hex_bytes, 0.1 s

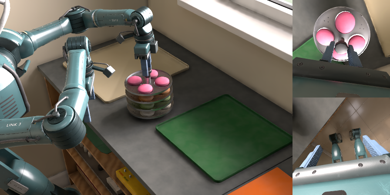R -250 830 1215, 0 100 0, -1 0 -100, 110. L -76 887 1511, 0 100 -1, 25 1 97, 35. Base. Camera 1824, -5 55 83, 100 9 0

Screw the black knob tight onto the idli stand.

8008008008008008000007F57FD7FE7FD8135F19DA800800800
